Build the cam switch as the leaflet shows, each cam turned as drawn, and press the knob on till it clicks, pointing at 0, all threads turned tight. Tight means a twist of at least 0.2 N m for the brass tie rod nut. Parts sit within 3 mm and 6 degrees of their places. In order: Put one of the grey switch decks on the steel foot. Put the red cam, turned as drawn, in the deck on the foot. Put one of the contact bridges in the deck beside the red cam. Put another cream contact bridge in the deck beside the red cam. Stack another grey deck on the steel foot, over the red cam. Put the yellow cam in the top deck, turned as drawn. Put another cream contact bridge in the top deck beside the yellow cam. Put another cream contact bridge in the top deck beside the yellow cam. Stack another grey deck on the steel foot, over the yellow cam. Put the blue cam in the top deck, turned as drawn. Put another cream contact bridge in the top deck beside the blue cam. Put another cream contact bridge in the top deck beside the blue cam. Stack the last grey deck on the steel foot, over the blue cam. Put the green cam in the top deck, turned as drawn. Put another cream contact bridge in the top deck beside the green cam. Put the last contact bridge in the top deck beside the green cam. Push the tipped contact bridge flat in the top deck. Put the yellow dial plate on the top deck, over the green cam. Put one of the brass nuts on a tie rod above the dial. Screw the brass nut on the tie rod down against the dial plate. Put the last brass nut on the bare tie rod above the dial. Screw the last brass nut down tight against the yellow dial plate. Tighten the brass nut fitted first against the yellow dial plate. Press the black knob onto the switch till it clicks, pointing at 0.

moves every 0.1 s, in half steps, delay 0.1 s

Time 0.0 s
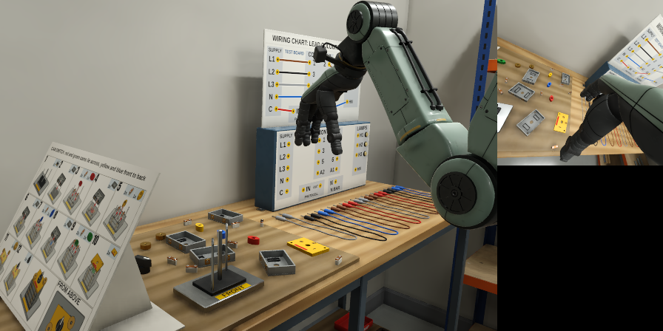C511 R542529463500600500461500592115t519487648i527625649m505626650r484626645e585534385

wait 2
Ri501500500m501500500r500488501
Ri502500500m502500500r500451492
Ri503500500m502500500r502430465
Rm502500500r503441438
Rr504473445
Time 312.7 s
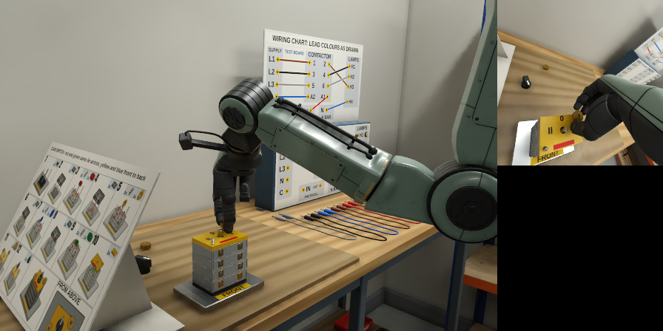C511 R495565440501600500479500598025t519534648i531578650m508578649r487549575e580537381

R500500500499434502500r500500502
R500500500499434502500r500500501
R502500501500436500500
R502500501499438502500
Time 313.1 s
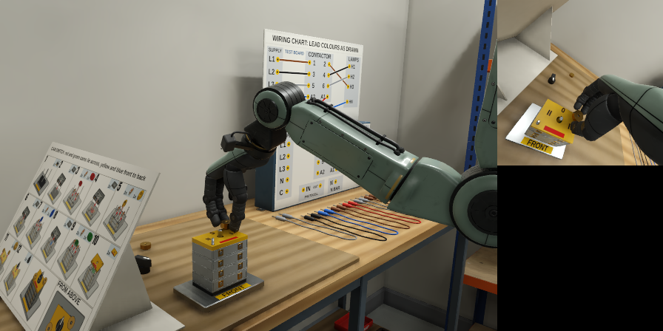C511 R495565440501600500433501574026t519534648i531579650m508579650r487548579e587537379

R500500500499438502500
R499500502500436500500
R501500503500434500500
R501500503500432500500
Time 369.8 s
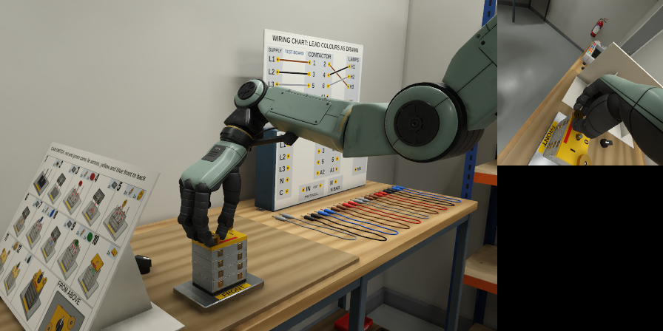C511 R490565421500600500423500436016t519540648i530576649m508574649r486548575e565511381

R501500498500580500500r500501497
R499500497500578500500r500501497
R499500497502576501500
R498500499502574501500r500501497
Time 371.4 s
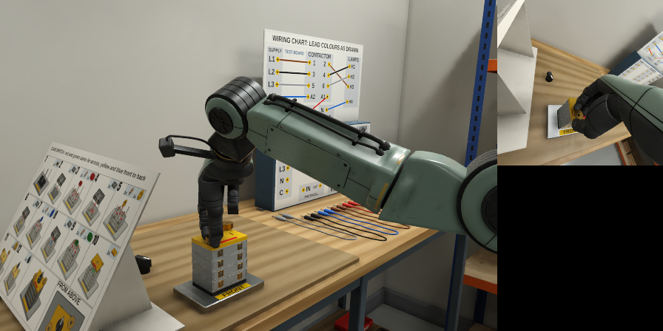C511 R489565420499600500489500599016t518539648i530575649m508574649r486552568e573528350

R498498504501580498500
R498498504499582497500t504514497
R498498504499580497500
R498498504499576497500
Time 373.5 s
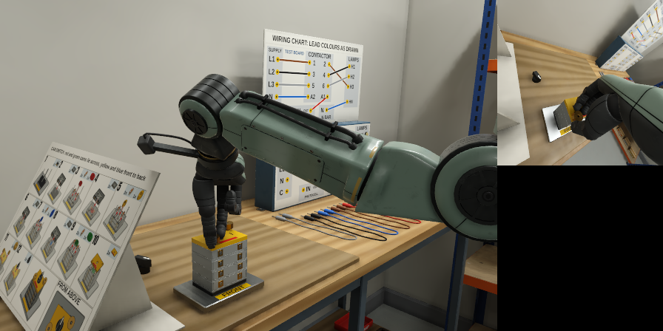C511 R489565420501600500494500600023t518535649i530576649m508577649r486551569e571527351

R502500501499430502500
R500502500499432502500
R500502500499434502500t500499500r500499501
R499500502499436502500m500501500r500499502
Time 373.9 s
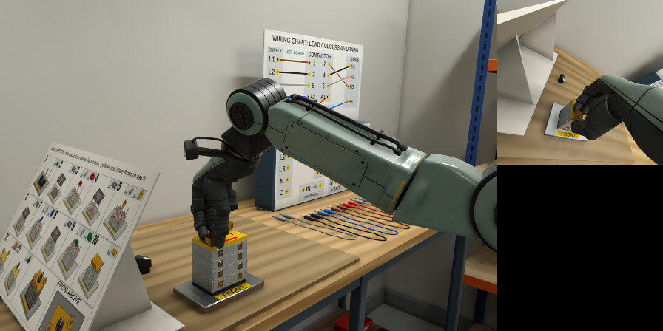C511 R490565420501600501449500586023t518535649i531577649m508577649r486551570e578530351

R502500501499436502500r500499502
R502500501497436501500r500499503
R501500503497436501500t501500500i500501501r500499505
R499500502497436501500r500499505
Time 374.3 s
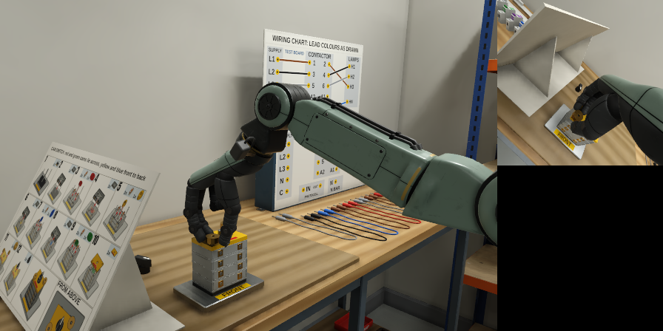C511 R490565420500600501415500552025t518534649i531577649m508578649r486550573e581530354

R499500502500432500500r500499504
R500500500498430499500i500501500m500501501r500500503
R499500502498428499500
R501500503498424499500
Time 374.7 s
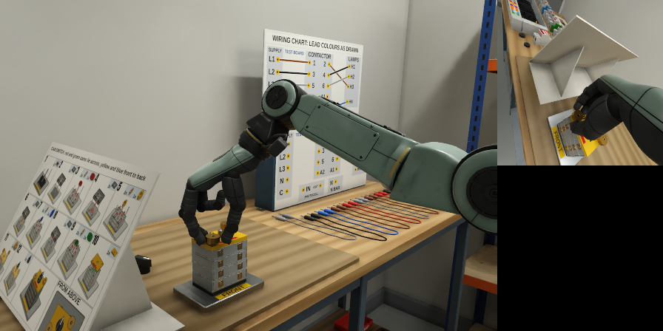C511 R490565420500600501400500504025t519534649i531578650m508578649r487548578e578526363

R501500503498422499500t500501500i500499500m500499500
R499498502498422499500t500504500i500495500m500495500
R499498502498424499500t501504499i500498499m500498499
R500498500498426499500t501509498i499496499m500496498r500500498
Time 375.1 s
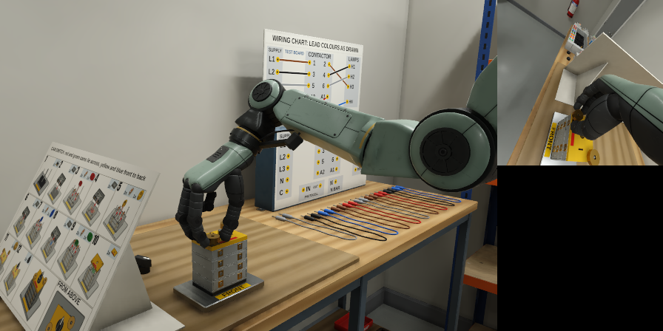C511 R490565421500600502415501448023t519535649i531577650m508577650r487549579e570517376

R500498500498432499500t501512496i499494498m500495497r500500496
R500498500498452499500t501513496
R500498500498490499500i499494498m500494498r500500497
R501496498500528500500r500500497
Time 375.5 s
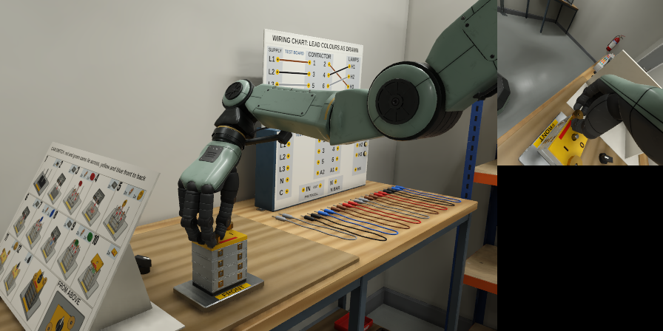C511 R489565421499600500448500414017t520540648i531575649m508575649r487549576e559503386

R501498498500552500500t500508498i499496499m500497499r500500497
R501498498500566500500r500501497
R501498498500574500500t501509498m500496499r500501497
R501498498502580501500t501511497i499495499r500501497
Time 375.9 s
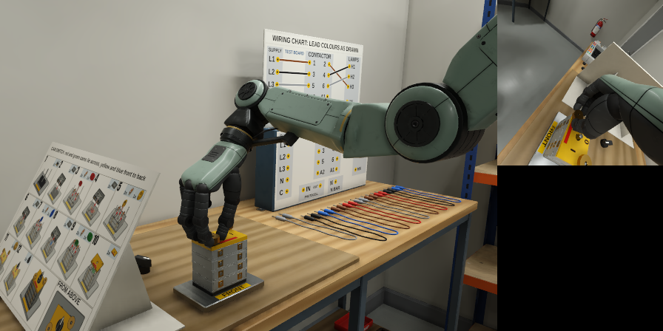C511 R490565421500600500423500436017t519539648i530575649m508575649r487549572e566513380

R501498498502580501500t502512496m500495498r500501497
R498498499500578500500t501513496i499493498m499494498r500501497
R498500499500574500500r500501498
R498498499502570501500
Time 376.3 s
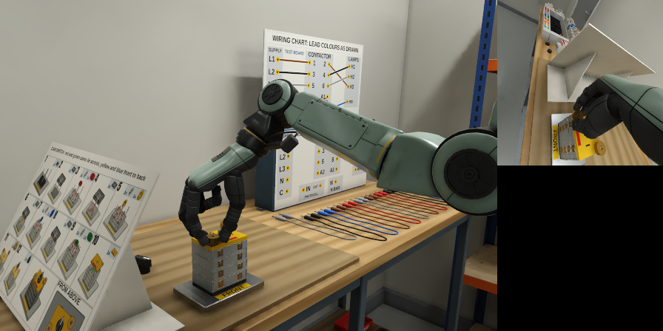C511 R490565420500600500400500491016t519540648i530575650m508575649r486551569e577524366

R498498499502570501500
R497498501502568501500
R499498502502566501500
R499498502500566500500
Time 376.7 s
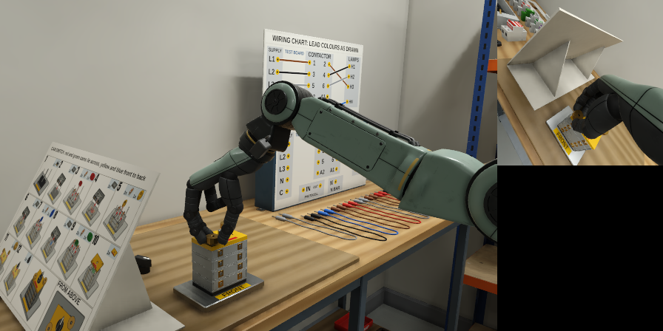C511 R490565420500600500409500542016t519539648i531574649m507574649r486551568e581530356

R497498501500566500500
R497498501501564498500
R499498502501564498500
R499498502501568498500
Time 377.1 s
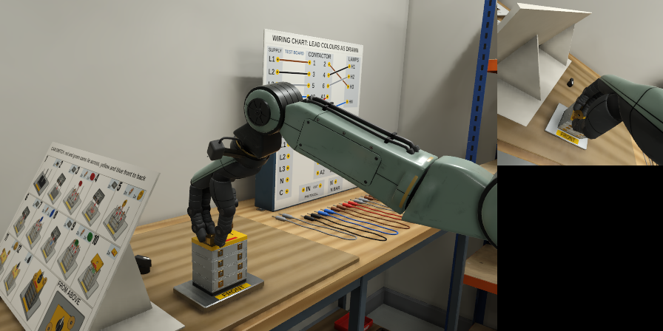C511 R490565420499600500440500580016t519539648i531574649m507573649r486551568e580530351

R499498502501570498500
R498498504501574498500
R498498504501576498500t503513496r500501500
R499498502499578497500
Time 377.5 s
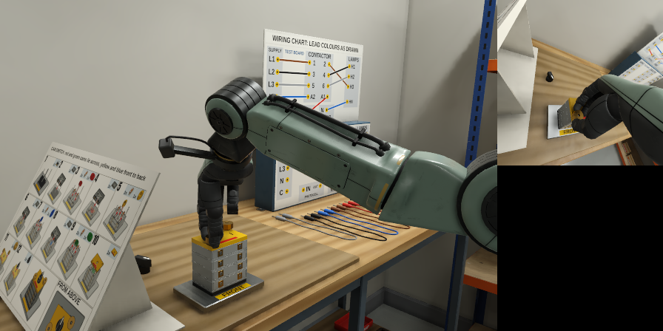C511 R489565420499600500489500599016t518539648i531574649m507573649r486551568e572527350

R499498502498582499500
R500498504499584497500
R501498503499578497500
R501498503499568497500t502511497i499496499m500497499
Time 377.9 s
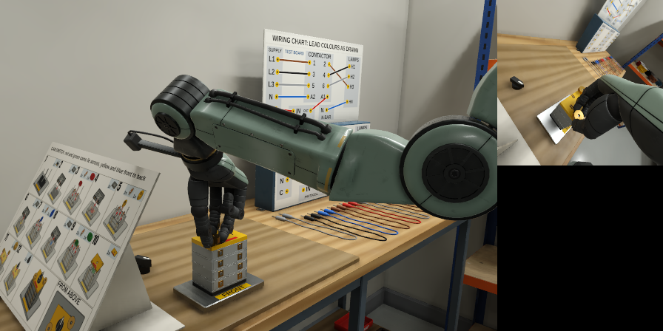C511 R489565420499600501548500588016t519539648i531574649m507573649r486552568e556518355

R501498503499552497500t501504500i500499500m500499500
R501498503498534499500t500499500i500501500m500501500
R502498501498516499500
R502498501i500501500m500501500
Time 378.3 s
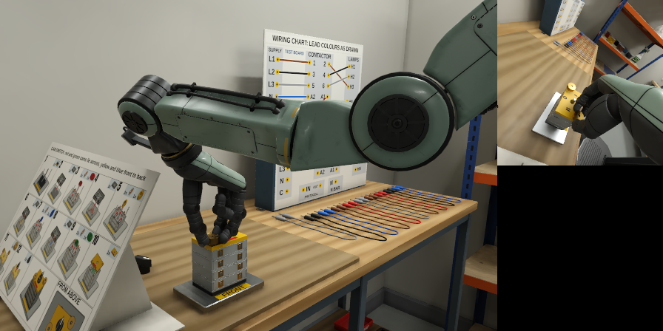C511 R489565420499600501578500562018t518538648i531574649m507574649r486552568e546508360

Rt501500500i500502500m500501500
Rt501499500i500502500m500502500
R503500499498498499500i500501500
R503500499498486499500
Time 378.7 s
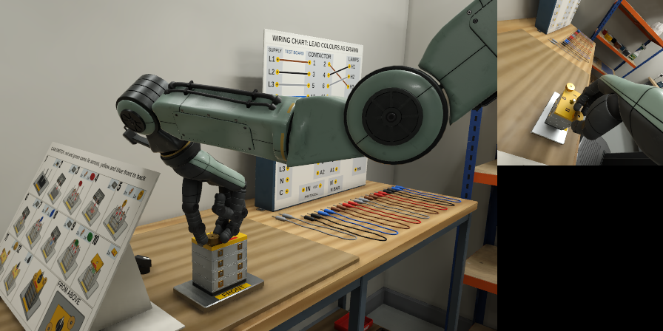C511 R489565420500600501579500561022t518536648i531576649m507576649r486552568e545507361

R501500498500470500500
R501502498500448500500
R501500498500430500500r500500501
R503500499500422500500i500501500m500501500r500498505
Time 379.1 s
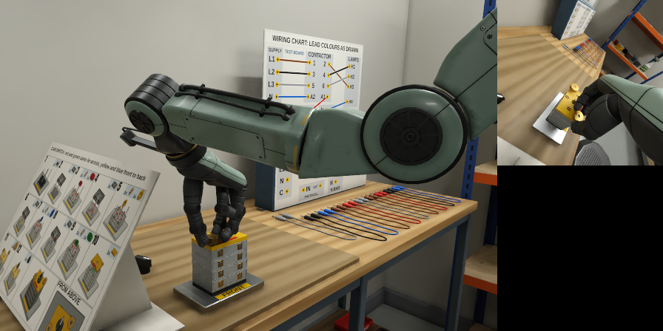C511 R489565420500600500563500577023t519535648i531576649m507577649r486552568e551513357

R502500501500418500500t500499500
R502502501500418500500
R502500501502422501500r500499502
R502500501501428503500i500501500m501501500r500499504
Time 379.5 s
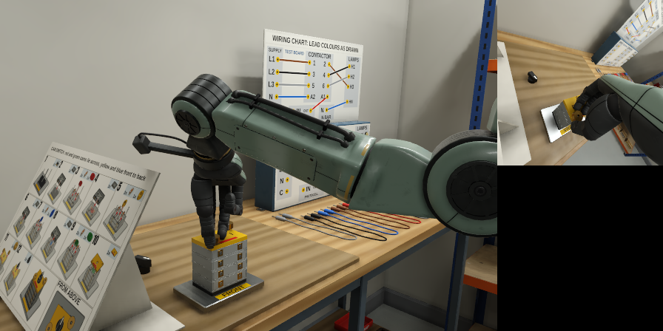C511 R489565420501600500507500600024t519535648i531577649m507578649r486550572e566525352

R500500500499430502500r500499505
R502502501499432502500t501499500r500499504
R502500501499434502500r500500503
R502500501499436502500r500500502
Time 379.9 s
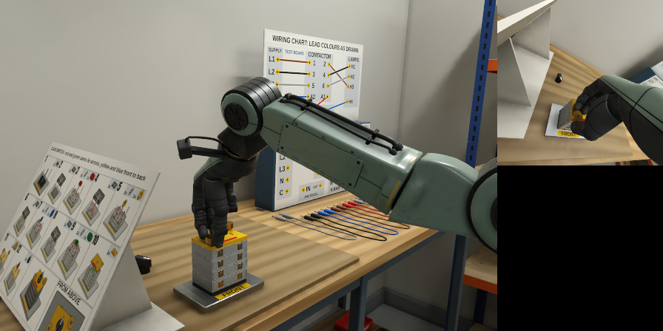C511 R489565420501600501455500589025t519534648i531578649m508578649r487549577e577530351

R499500502499436502500
R499502502499436502500
R501502503498436499500i500501501m500500501r500500501
R502500501498436499500
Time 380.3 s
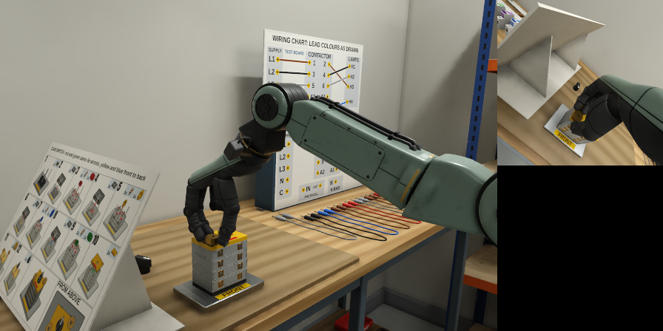C511 R489565420500600501418499558026t519533648i531578649m508578649r487549579e581530354

R500500500497434501500
R499500502497430501500
R501500503498428499500
R501500503498426499500
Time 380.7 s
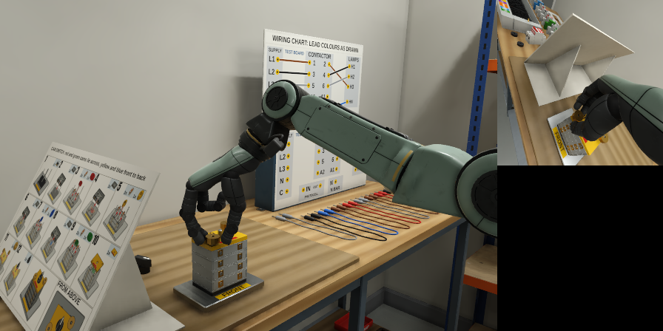C511 R490565420500600501401500510027t519533648i531579650m508579650r487549580e579527362

R499500502498424499500
R499498502498422499500t500502501i500496500m500496500
R499498502498422499500t500504501i500495500
R500498500498424499500t500505500
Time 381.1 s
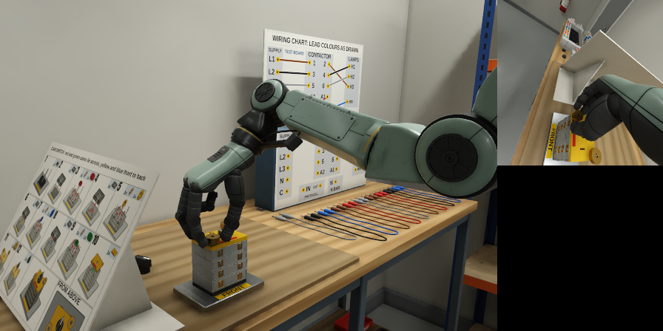C511 R490565421500600502411501455026t519534649i531578650m508578650r487549580e571518374

R500498500498430499500t500503499i500497499m500499499r500500499
R500498500498438499500m500499499r500499500
R500498500498470499500i500498499
R502498501498510499500t500504499i500497499m500498499
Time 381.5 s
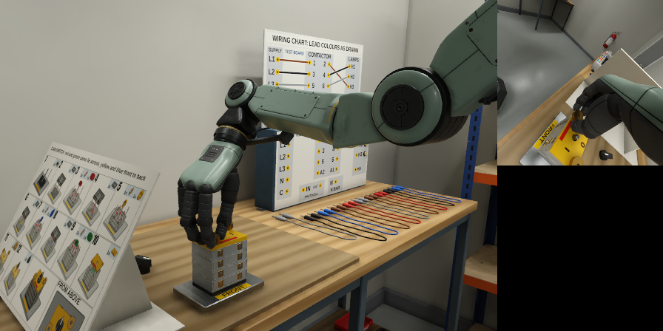C511 R489565421499600501446500416020t520537649i531575650m508575650r487549579e560504386

R503498499500542500500t500510498i499495499m500496499r500501497
R503498499500560500500t501515496i499493498m500493498r500500496
R503500499500570500500t502515496i498492498m500492497
R500500500500578500500r500500497
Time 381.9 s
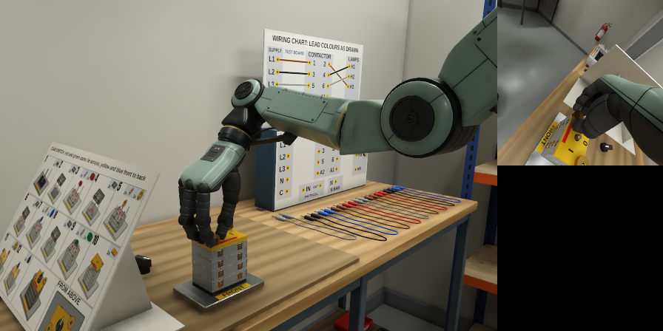C511 R490565421500600500428500431017t519539648i531574650m508575650r486549577e565511381

R500500500502580501500t503512497r500500497
R501500498502578501500t502511497i499493498m499494498r500500497
R501500498500576500500t502509497i499494498m499495498r500501497
R500500500500574500500t502507498i499496499m500496499r500501497
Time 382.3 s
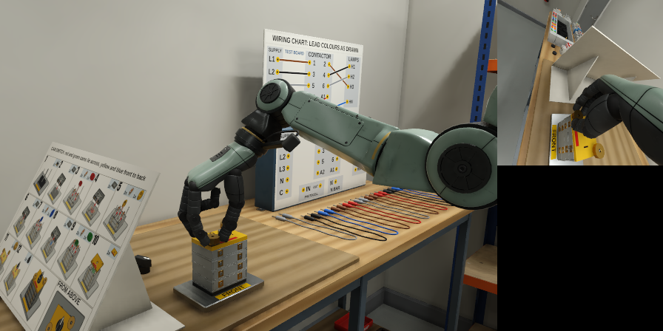C511 R490565420500600500401500483016t519539648i531574650m508574650r487548574e576523368

R498500499502570501500t502505499m500497499r500501497
R500500500502568501500t501506499r500501497
R500500500500566500500
R498500499500566500500i499496499m500498499r500502498
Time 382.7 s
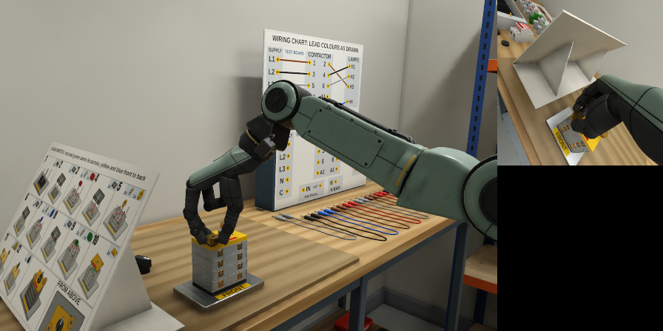C511 R490565420500600500407500537017t520538649i531574650m508574650r486550570e581529357

R498500499500566500500t501505499i499497499m500499499r500501500
R500500500502564501500t502504499i499498499m500499500r500500502
R500500500503564499500t502503499m501500500r500499503
R498500499501568498500r500499504
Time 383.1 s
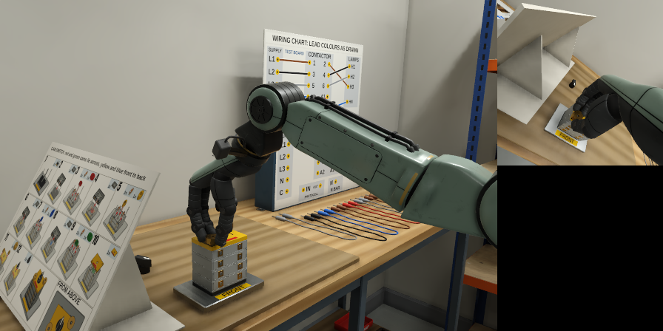C511 R490565420499600500440499580018t520538649i531574650m508574650r486551570e579530351

R498500499500570500500t501504499m500499500
R499500502500570500500t501508498i499496499m499497499r500500501
R500502500500574500500t502513497i499494499m499495498r500500499
R500500500500578500500t502515496i499493498m500494498r500501497
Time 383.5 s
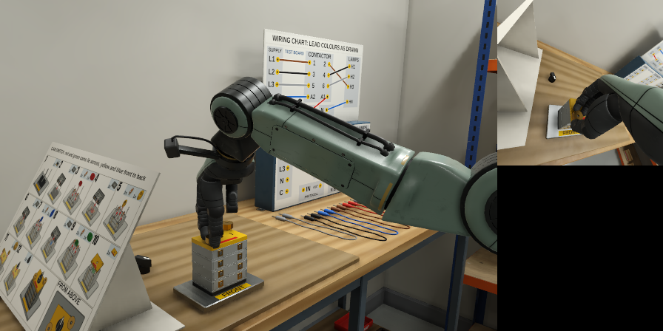C511 R489565420499600500489499599017t520537649i530574650m508573650r486550573e570527351

R499500502499580497500t502513496m500495498
R499500502499582497500t501510497i499494498m500497498r500501497
R499500502498580499500t501507498i499497499m500498499
R499500502498574499500t501506499m500499500
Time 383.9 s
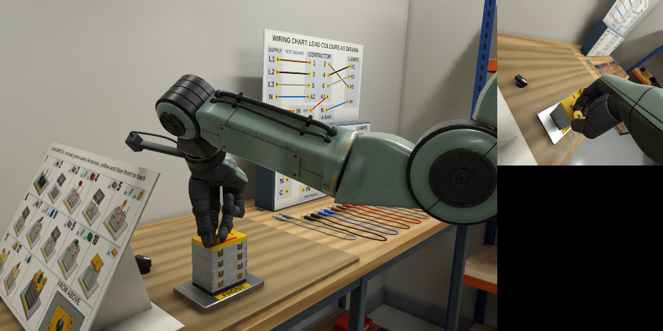C511 R489565420500600501541499591016t520538648i531573650m508573649r486551570e558519354

R501500503498560499500t501503500i500499500m500499500
R501500503498542499500t501500500i500499500m500499500r500500501
R500500500498524499500i500501500m500500499
R500500500t501500500m500501500
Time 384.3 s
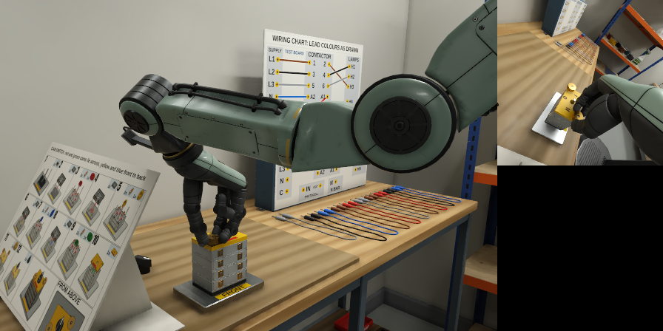C511 R489565420500600501577499564018t519537649i531573650m508573650r486551569e546508360

Rt501500500i500501500
Rt501499500i500501500m500501500
Rt501498500i500503500m500503500
R500500500500494500500t500497499
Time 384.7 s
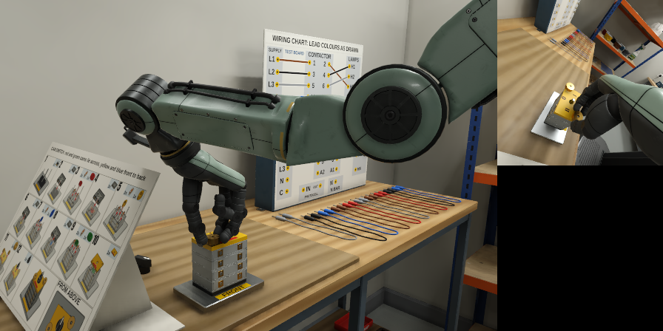C511 R489565420500600500580500561021t520535649i531575650m508575650r486551569e545507361

R500500500500480500500t500499500
R501502498500460500500i500501500m500501500r500498505
R501502498499440502500i500501500m500501500r500498507
R503500499500426500500r500498508
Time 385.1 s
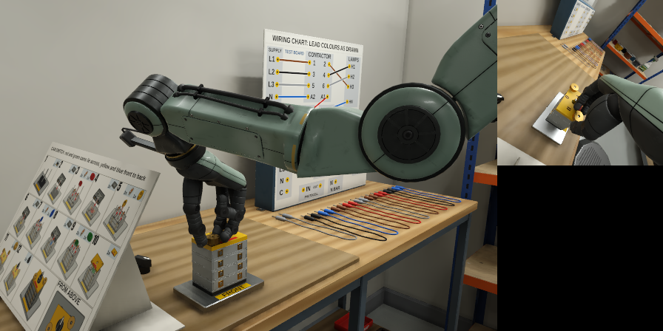C511 R489565420500600500564500576025t520534649i531578650m508578650r487550572e549511358

R503500499502420501500m500501500r500499505
R502500501502418501500
R502500501500420500500r500500502
R502500501499424502500
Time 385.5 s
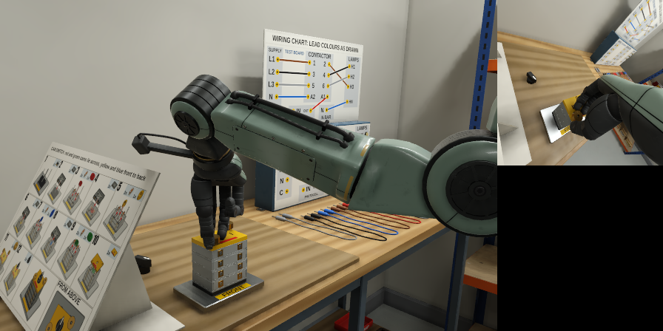C511 R489565420501600500509500600026t520534649i531579650m508579650r487548579e564524352

R502502501499428502500
R502502501499430502500
R500500500499432502500
R500500500499434502500
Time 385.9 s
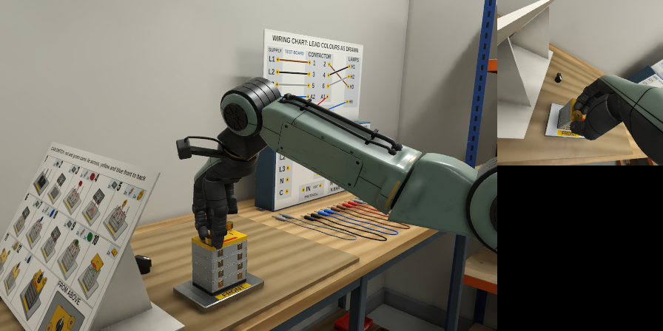C511 R490565420501600500450500587026t520534649i531579650m508579650r487548580e578530351

R500500500499436502500
R502502501499436502500
R501500503499436502500
R501500503499436502500
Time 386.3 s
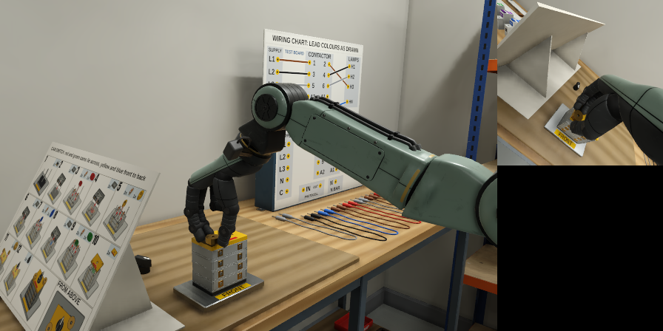C511 R490565420500600501419500558026t520534649i531579650m508579650r487548580e581530353

R499500502498436499500
R499500502498434499500
R499500502498430499500
R502500501498428499500
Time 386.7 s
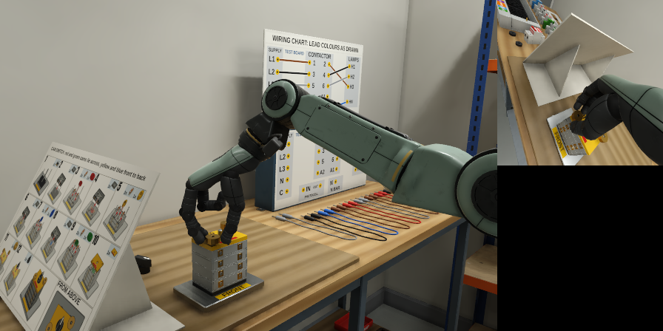C511 R490565420500600501401500512026t520534649i531579650m508579650r487548580e580528360

R502500501497424501500
R499500502497422501500t500502500i500499500
R499498502498422499500t500504500i500496500m500496500
R499498502498424499500t500504500i500495500
